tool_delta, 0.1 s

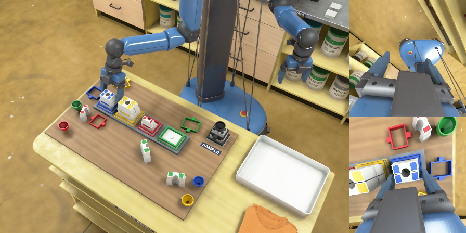R -273 1119 957, -17 95 -26, -84 0 55, 75. L 498 1081 1014, 0 100 0, -100 0 -8, 94. Base. Camera 1188, 0 80 60, 100 0 0

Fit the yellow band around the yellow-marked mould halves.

R506500481 L500500500 B500500500
